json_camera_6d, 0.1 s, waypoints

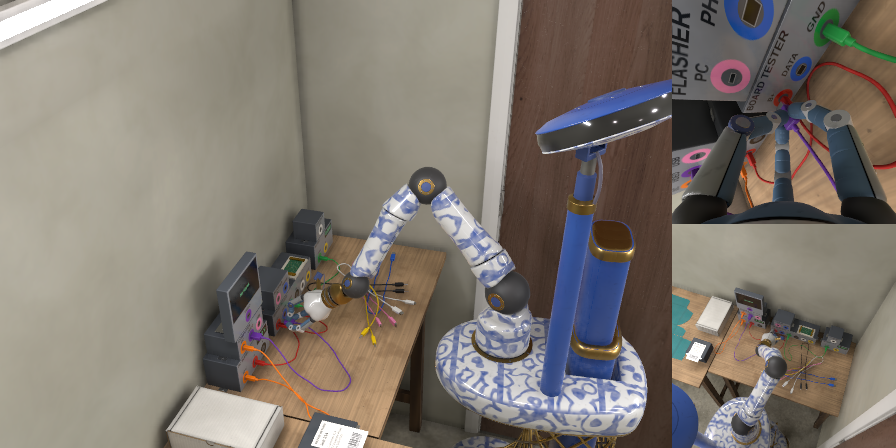R -129 271 1993, -72 44 54, 62 75 22, 7, tips 0 -2 144, 14 6 145, -16 6 145. Base. Camera 2189, -4 -84 -54
{"arm": {"position": [-0.129, 0.271, 1.993], "rotation": [0.306, -0.493, 0.814, 0.620, 0.753, 0.223], "gripper": 0.007, "thumb": [0.000, -0.002, 0.144], "index": [0.014, 0.006, 0.145], "middle": [-0.016, 0.006, 0.145]}, "base": [0.000, 0.000, 0.000]}

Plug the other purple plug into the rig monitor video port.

{"arm": {"position": [-0.131, 0.271, 1.994], "rotation": [0.305, -0.494, 0.814, 0.619, 0.753, 0.224], "gripper": 0.000, "thumb": [0.000, 0.001, 0.142], "index": [-0.009, 0.000, 0.132], "middle": [0.007, 0.001, 0.132]}, "base": [0.000, 0.000, 0.000]}
